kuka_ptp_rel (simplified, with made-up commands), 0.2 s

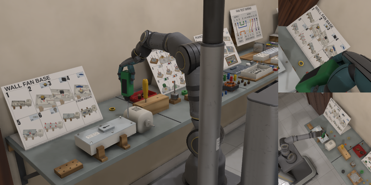R joints -22 6 -42 92 32 53 -44, 519 -68 276, 4 4 -100, 97 22 5, 36, tips 13 14 105, 19 62 106, 2 62 106. Torso joints 459. Base. Camera -447 729 703, 69 -62 -36, -68 -73 -5

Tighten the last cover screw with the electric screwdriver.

PTP_REL {A1 -2.19, A2 3.49, A3 -0.89, A4 -3.41, A5 -4.63, A6 -2.10, A7 11.47}
GRIP(20.8)
